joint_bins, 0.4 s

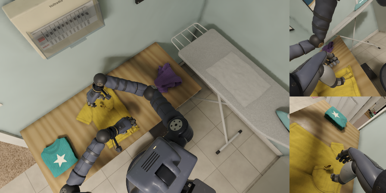R joints 55 29 -37 84 67 -94 -32, 585 -170 102, -7 -17 -98, 37 91 -18, 50, tips 15 14 124, 21 79 125, 4 79 125, -12 80 122, -28 82 109. L joints 65 17 -80 110 86 -53 -23, 325 -141 93, -7 -22 -97, 30 93 -23, 51, tips 15 -14 124, 21 -79 125, 4 -79 126, -12 -80 122, -28 -82 109. Torso joints 661. Base. Camera 100 41 1266, 21 -32 -92, -84 -55 0

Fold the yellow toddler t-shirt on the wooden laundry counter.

127 130 133 131 131 129 130 133 128 128 128 128 128 128 128 128 128 128 128 128 128 128 128 136 125 129 129 128 119 137 134 128 128 128 128 128 128 128 128 128 128 128 128 128 128 128 128 128 128 128
